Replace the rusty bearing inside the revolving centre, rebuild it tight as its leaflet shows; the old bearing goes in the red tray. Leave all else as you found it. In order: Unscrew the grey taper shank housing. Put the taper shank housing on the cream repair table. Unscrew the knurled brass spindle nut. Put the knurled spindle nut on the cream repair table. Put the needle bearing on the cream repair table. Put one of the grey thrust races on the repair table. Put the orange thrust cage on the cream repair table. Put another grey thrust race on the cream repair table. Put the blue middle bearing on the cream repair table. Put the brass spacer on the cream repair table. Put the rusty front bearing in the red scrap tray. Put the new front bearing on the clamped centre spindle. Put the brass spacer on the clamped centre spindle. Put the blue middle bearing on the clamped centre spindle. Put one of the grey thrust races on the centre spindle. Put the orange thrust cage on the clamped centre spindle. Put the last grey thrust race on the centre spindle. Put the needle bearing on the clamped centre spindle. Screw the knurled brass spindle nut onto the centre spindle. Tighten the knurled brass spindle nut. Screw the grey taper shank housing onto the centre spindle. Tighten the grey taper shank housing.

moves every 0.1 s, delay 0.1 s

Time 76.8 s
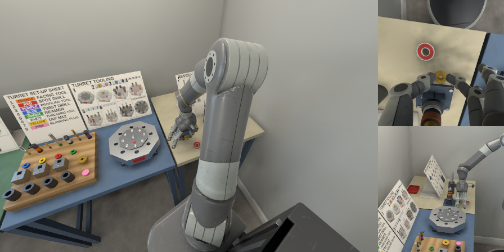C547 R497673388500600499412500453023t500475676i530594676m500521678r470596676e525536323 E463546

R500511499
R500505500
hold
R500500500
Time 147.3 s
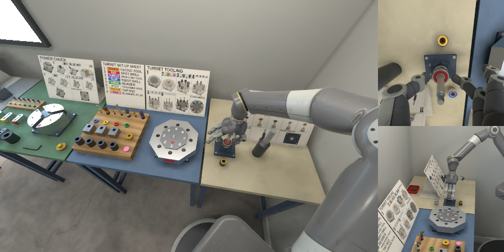C552 R553668354500600500402500522049t500462676i530606671m500535678r470607670e584544277 E546552

R490521460501490502500i500510492r500511491
R490522464501491502500i500510491r500509493
R493520475500495501500
R497515488i500505496
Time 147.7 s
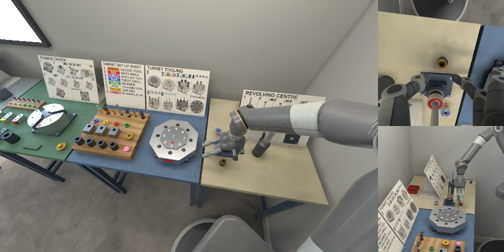C552 R549677336497600501400497507051t500462676i530620661m500536678r470623659e585541272 E546552

R499508496t500499500i500505496r500501499
hold
R500500500
hold
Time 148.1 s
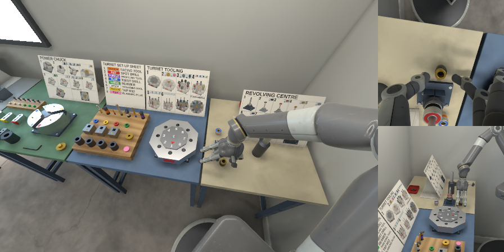C552 R548680334497600501400497507051t500462676i530624658m500536678r470624657e585541273 E546552

hold
hold
R500505500t500505500m500495500
R500510499
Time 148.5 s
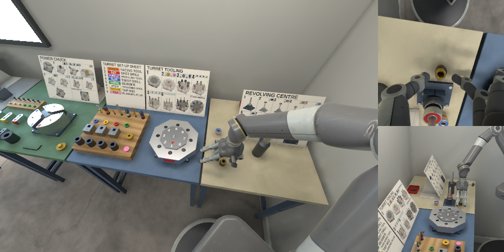C552 R548680335497600501400497507051t500461676i530623658m500536678r470624657e585542273 E546552

R500510499
R500506500t500504500m500495500
R500503500t500504500
Rt500504500m500496500
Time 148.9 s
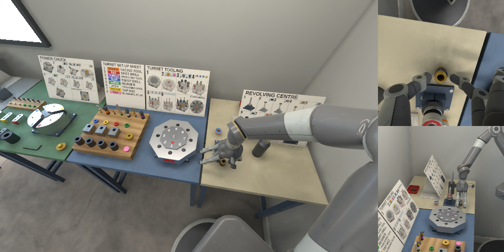C552 R548684334497600500400497507041t500466676i530623658m500531678r470624657e585543275 E546552

Rt500504500m500496500
Rt500504500m500496500
Rt500504500m500496500
Rt500504500m500496500
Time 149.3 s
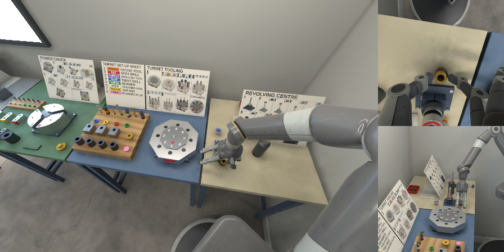C552 R548684334497600501400497507031t500471675i530623658m500525678r470624657e585543275 E546552

Rt500504500m500496500
Rt500499500m500499500
Rt500502499i500500499m500496498r500499501
R500498500t500505498i500497502m500491497r500494505
R500491500t500509498i500493506m500488496r500493506
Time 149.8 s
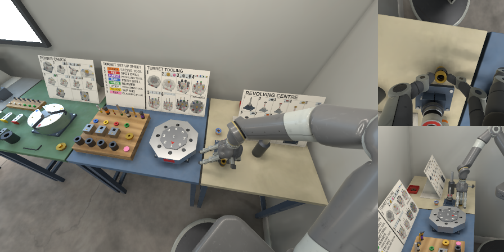C552 R548684334497600501400497507026t500473675i530622660m500523677r470624658e585543275 E546552

R500481500t500508498i500493505r500492506e502494488
R501467502t500508498i500494504r500492506
R502454505i500495504m500488497r500492506
R503448510499501500500i500492505r500492505
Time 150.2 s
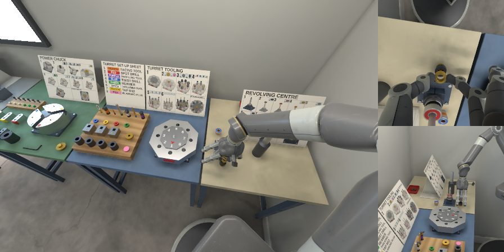C552 R548675335497600501400497507024t500474675i530612667m500522677r470615664e585540270 E546552

R504449516499503500500i500492505m500488496r500492505
R507456528499506500500i500495503r500492505
R510465536499509500500i500495503r500492505
R511477539499510500500i500496502r500492504
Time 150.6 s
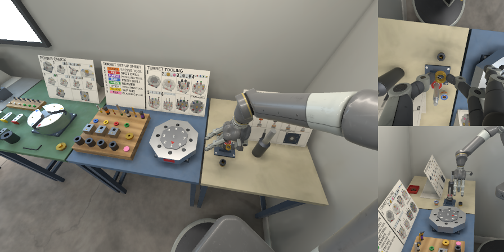C552 R550654343497600501401497512024t500474675i530605672m500522678r470606671e582534263 E546552

R510488537500509500500
R506499525500506500500i500498501r500496502
R503507511i500497501r500496502
R501507503501500500500
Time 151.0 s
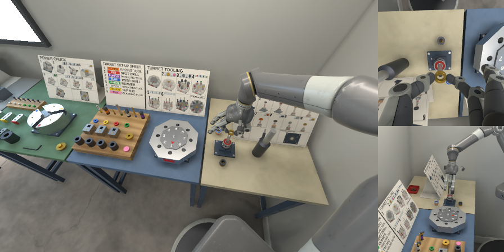C552 R554648357497600500403497524024t500474675i530601674m500522678r470598675e583539270 E546552

hold
Ri500496501
hold
hold
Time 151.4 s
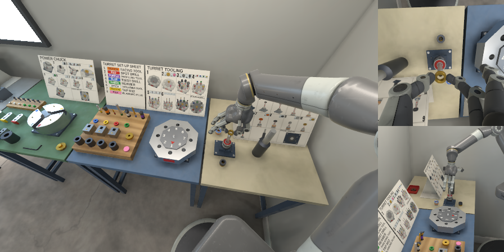C552 R554650358497600501403496524024t500474675i530596676m500522678r470595676e584540271 E546552

R500501500
R500504500
R500509500
R500511500
R500509500
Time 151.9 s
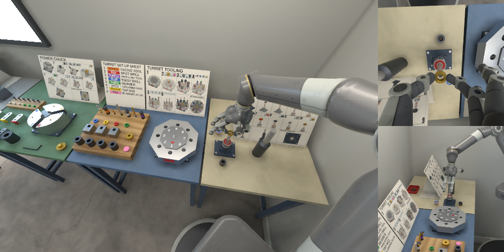C552 R554652358497600501403496524024t500474675i530594676m500522678r470595676e584541273 E546552

R500506499
R500505499
R500506500
R500514500
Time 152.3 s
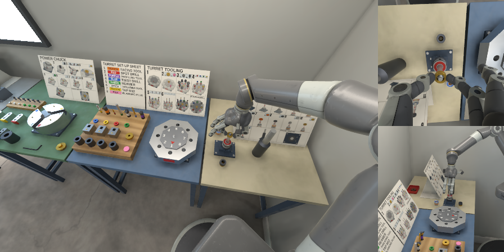C552 R554655358497600501403497524024t500474675i530594676m500522678r470595676e585542274 E546552

R500523500
R500528500
R500527500
R500518500
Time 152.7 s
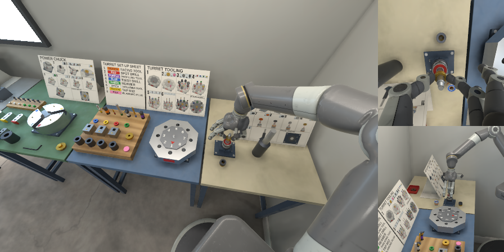C552 R554665358497600500403497524024t500474675i530594676m500521678r470595676e586546279 E546552

R500509500
hold
hold
hold
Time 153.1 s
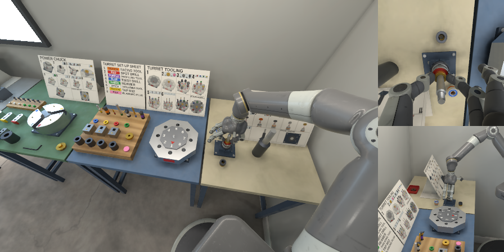C552 R554669358497600501403497524024t500474675i530594676m500521678r470595677e586547280 E546552

Rt500504499m500494498
R500499500t500501500m500499500
R500498500t500498500m500501500
R500497500t500497500m500503500
R500492500t500496500m500504500
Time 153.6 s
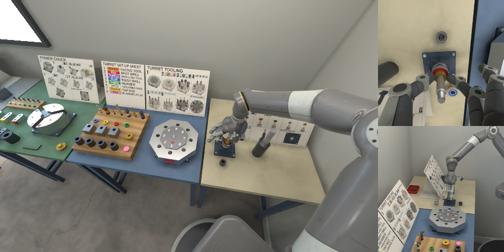C552 R554669358497600501403496524027t500472676i530594676m500523678r470595677e586547280 E546552

R500488501t500492500i500509496m500509500r500509496
R499488505500501500500t500490500i500516492m500512500r500517491
R498493513500503500500i500521488r500522486
R495504523500508500500i500519488m500506500r500518487
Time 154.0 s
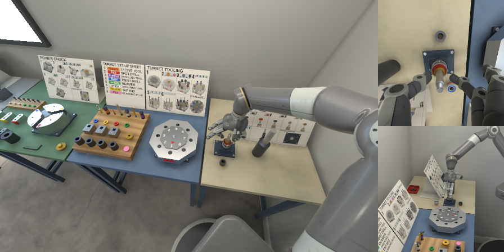C552 R553664360496600501403496525045t500464676i530605671m500533678r470607671e586546279 E546552

R492513532500513500500i500514490r500512491
R490519538500515500500i500508493r500508493
R490521540500515500500i500504496
R491522536501514500500i500503497r500502498e491530530
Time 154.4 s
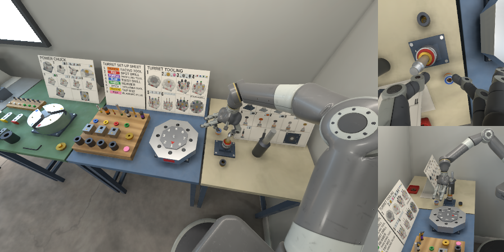C552 R549671377497600501411497546052t500461676i530620661m500537678r470621660e581557293 E546552

R492522530501512500500i500503497r500503497
R495519519501507500500i500503497r500503497
R498515510i500503497r500505496
R500507503i500503497r500503497
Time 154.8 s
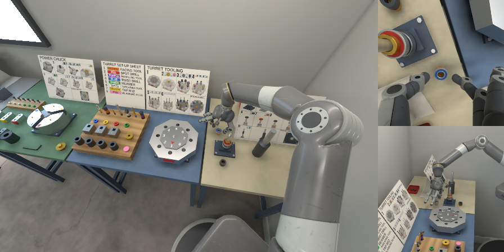C552 R547680386497600501417497556052t500461676i530619662m500537678r470620662e578567301 E546552

R500502500i500503497
Ri500503497r500505496
Ri500503497r500505496
R501501500t500504500i500508493m500496500r500505495
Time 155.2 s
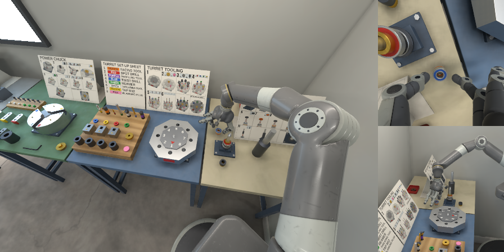C552 R547680386497600502417496556052t500461676i530617664m500537678r470620661e578567301 E546552

R501506500t500505500i500508493m500495500r500503497
R501510499t500505500
R500510499t500505500m500495500
R500508500t500505500m500495500
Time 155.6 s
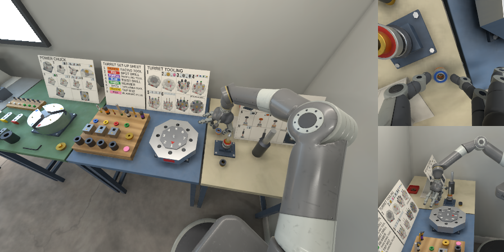C552 R547683386497600502417496556043t500465676i530621660m500532678r470624657e578568302 E546552

Rt500505500m500495500
Rt500505500m500495500
Rt500502500m500498500
Rt500505498i500501499m500492497r500497503
Rt500509497i500497502m500485495r500493506
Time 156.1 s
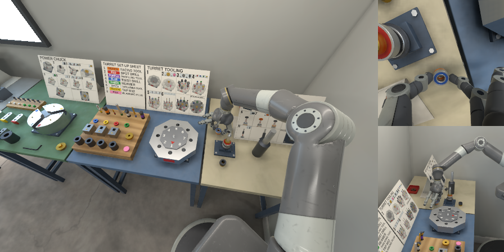C552 R547685386497600502417496556036t500469676i530621660m500529678r470624657e578569302 E546552

R500499500t500510497i500493505m500483495
R500493500t500511497i500493505r500492506
R500483499i500496503r500492506
R501469498i500499501r500492506
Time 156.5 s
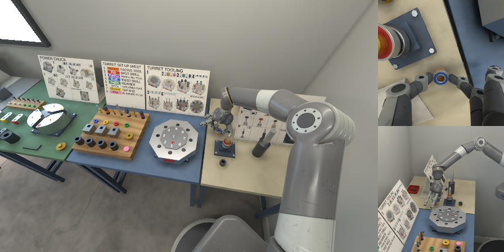C552 R547684386497600502417496556033t500470676i530610669m500527678r470617663e578568302 E546552

R501457496m500484495r500492505
R502452491500499500500i500501499r500492505
R504452485500497500500r500492505
R506456476499492500500r500492505
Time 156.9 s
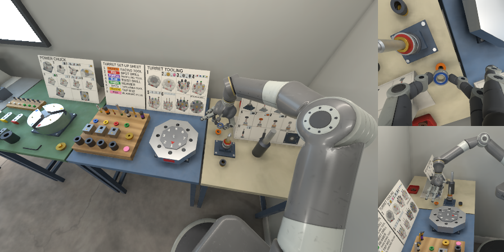C552 R547667384497600503417496555033t500470676i530608670m500527678r470607670e578559296 E546552

R508462468499486500500i500497502
R509471461499484500500i500495503r500497501e510472464
R510479458499484499500e510474463
R509488464499486499500i500498501r500499500
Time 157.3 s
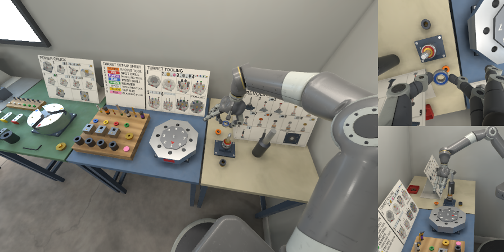C552 R551650371496600502408496539033t500470676i530606671m500527678r470599675e581546281 E546552

R507495473499489500500i500498501r500497501
R504504484i500498501r500496502
R502509492499498500500
R501507497
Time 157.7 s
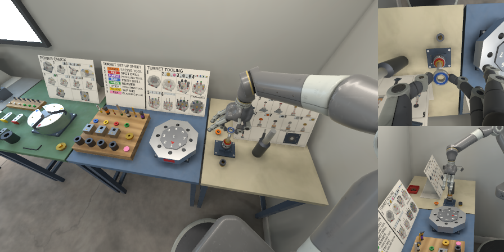C552 R554648359497600502403497524033t500470676i530603673m500527678r470597675e583539271 E546552

Ri500498501r500499500
hold
hold
R500502500
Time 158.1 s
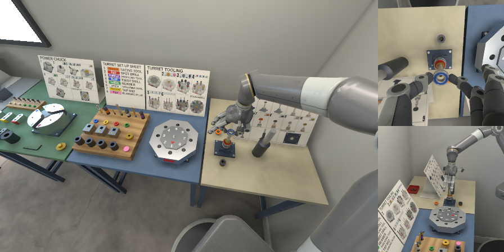C552 R554650358497600501403497524033t500470676i530601674m500527678r470595676e583540271 E546552

R500505500
R500509500
R500511500
R500509500
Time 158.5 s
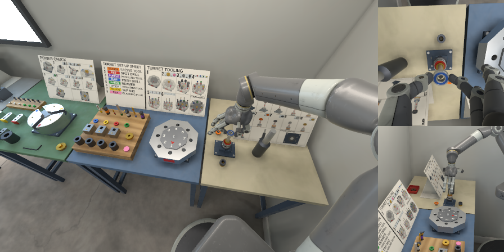C552 R554653358497600501403497524033t500470676i530600674m500527678r470595676e584541272 E546552

R500506499
R500504499
R500505500
R500510500
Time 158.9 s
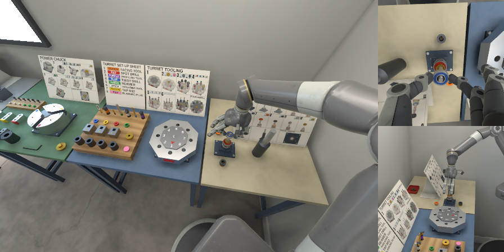C552 R554655358497600501403497524033t500470676i530600674m500527678r470595676e584542274 E546552

R500516500
R500522500
R500524500
R500518500
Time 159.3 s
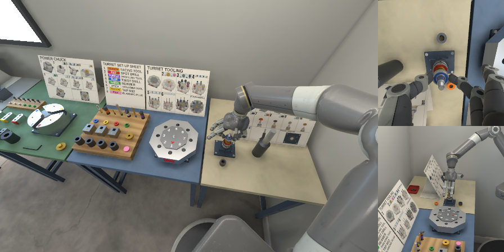C552 R554664358497600500403497524033t500470676i530600674m500527678r470595676e585544277 E546552

R500509500
R500503500
hold
hold
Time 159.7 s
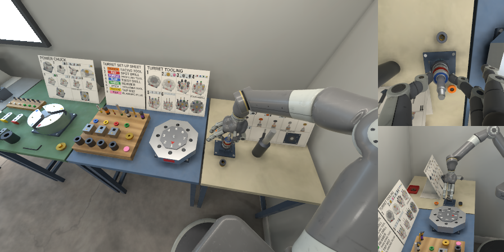C552 R554667358497600501403497524033t500470676i530600674m500527678r470595676e586546279 E546552

Rt500508498i500499500m500488497
R500499500t500503499m500496499
R500498500t500499500i500501500m500501500
R500496500t500498500i500501500m500502500
R500491500t500497500m500503500
R500487498t500496500m500504500
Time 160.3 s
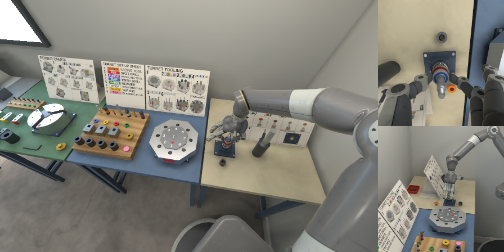C552 R554667358497600501403497524037t500469676i530601674m500529678r470595676e586546278 E546552

R498492490500498500500t500496500i500511493m500504500r500514493
R495502481500496500500i500513491r500520489
R491515471500494500500i500514491r500520488
R489527463500492501500i500514490m500501500r500516489
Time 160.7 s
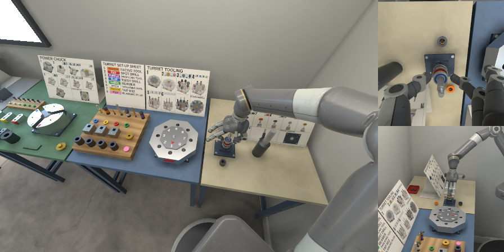C552 R553664354497600501402497521045t500465676i530608670m500533678r470606671e585543275 E546552

R489533461500491501500i500511491r500511491
R490533465500492500500i500507494r500507494
R493527476500495500500i500505496
R496520488r500502498
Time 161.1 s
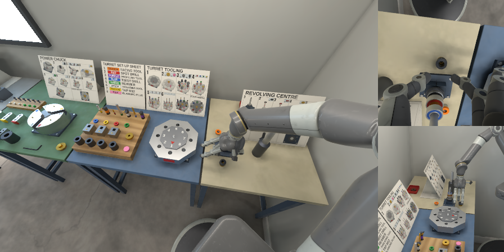C552 R548679336497600501400497508046t500464676i530621660m500534678r470623658e585542273 E546552

R499510496
R500503499r500501499
hold
hold
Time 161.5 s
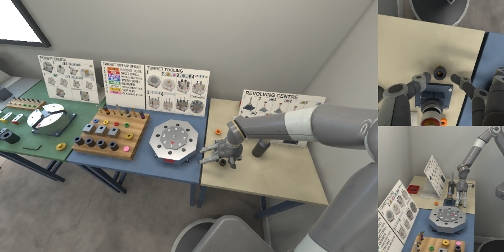C552 R548683335496600501400496507046t500464676i530623659m500534678r470624657e585543274 E546552

R501505500t500504500m500496500
R502509500t500505500m500495500
R501509500t500505500m500495500
R500507500t500505500m500495500
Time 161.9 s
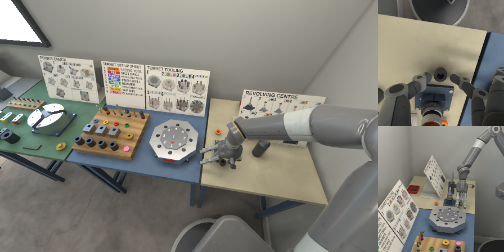C552 R548685335496600501400496507041t500467676i530623659m500531678r470624657e585544276 E546552

Rt500505500m500495500
Rt500505500m500495500
Rt500505500m500495500
Rt500502499m500497499
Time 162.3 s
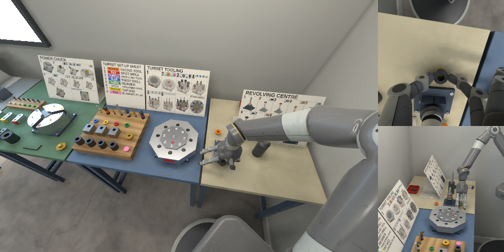C552 R548687335496600501400496507031t500472676i530623659m500526678r470624657e585545277 E546552

Rt500504498i500499500m500492497r500496503
R500499500t500507497i500495504m500487495r500493506
R500494499t500508497i500492507m500487495r500492506
R500485500t500509498i500493505m500487496r500492506
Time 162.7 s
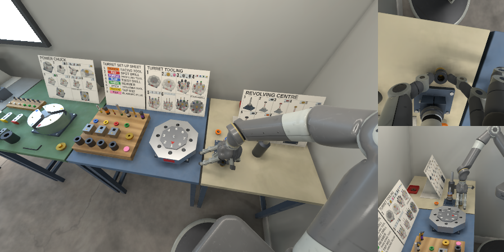C552 R548686334496600501400496507028t500473675i530617664m500524678r470620661e585544276 E546552

R501472501i500495504r500492506
R501462503i500495503r500492505
R502456506i500494504r500492505
R502455510499501500500r500492505e498488480
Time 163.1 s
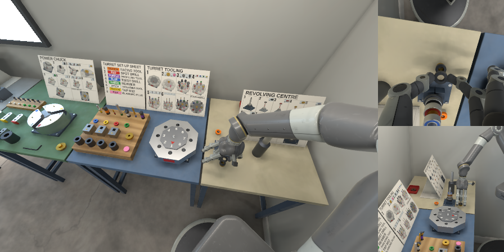C552 R548675335496600501400496507028t500473676i530611668m500524678r470611667e584539270 E546552

R504456516499503500500i500495503r500492505
R507460523499506500500r500492504
R508467531499508500500r500492504
R510475536499509500500i500497501r500493504
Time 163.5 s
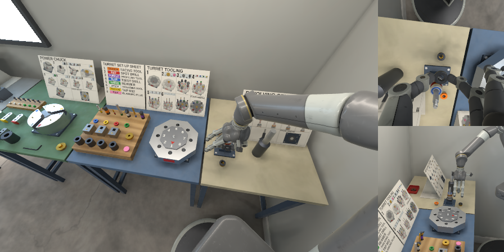C552 R551654344496600501401496513028t500473676i530604672m500524678r470600673e583536264 E546552

R510484534500508500500
R508492528500506500500i500497502
R504501517500503500500i500495502
R502507507
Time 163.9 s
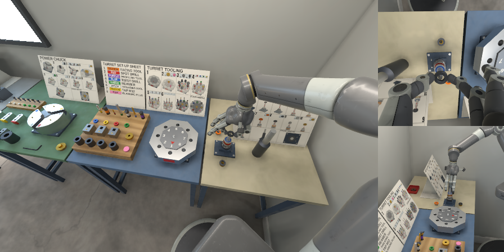C552 R554648356496600500403496523028t500473676i530601673m500524678r470595676e584539270 E546552

R501506502i500498501
Ri500497501
hold
hold
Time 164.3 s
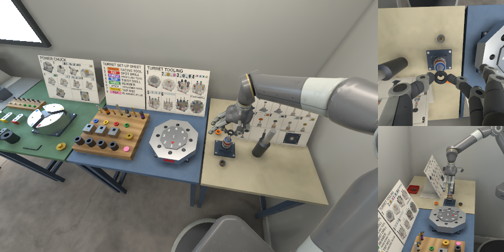C552 R554650358496600500403496524028t500473676i530595676m500524678r470595677e584541272 E546552

R500502499
R500504499
R500508499
R500511499
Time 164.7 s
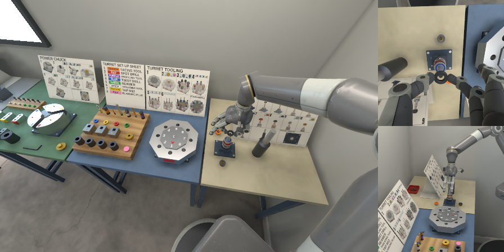C552 R554652358496600500403496524028t500473676i530594676m500524678r470595677e584541272 E546552

R500509500
R500506500
R500504500
R500504499
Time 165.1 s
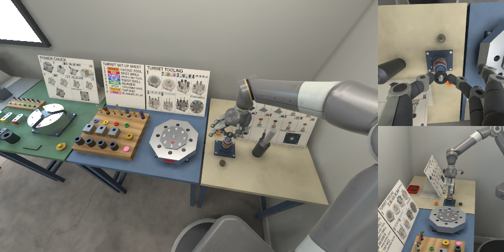C552 R554655358496600500403496524028t500473676i530594676m500524678r470595677e585542274 E546552

R500507499
R500511500
R500516500
R500518500
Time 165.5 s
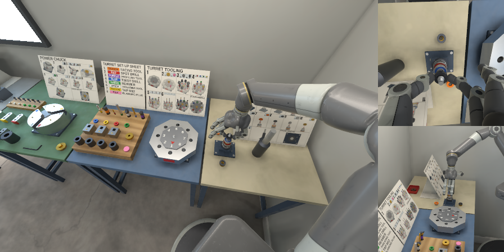C552 R554659358496600500403496524028t500473676i530594676m500524678r470595677e585543275 E546552

R500514500
R500508500
hold
hold
